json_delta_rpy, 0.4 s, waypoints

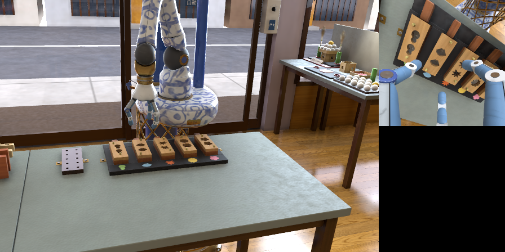R 299 -183 150, -1 0 -100, 0 100 0, 84, tips 0 -50 147, 43 25 147, -43 25 146. Base. Camera 1584 -444 664, -88 30 -37, 30 95 5

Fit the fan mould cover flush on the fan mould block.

{"done": true}
